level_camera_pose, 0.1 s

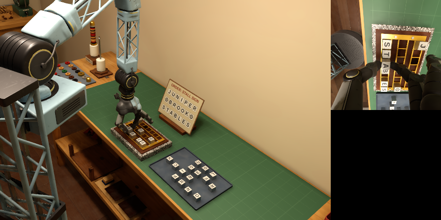R -124 1010 1336, 3 100 3, 77 -4 63, 20, tips 0 -23 176, 30 110 168, 0 20 178, -30 111 168. Camera 1094, 3 56 83, 100 -5 0
R469752584503600503577496563020t500500500i500500500m500500500r500500500

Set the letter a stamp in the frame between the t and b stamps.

R469755584503600503577496563005t500504499m500495498
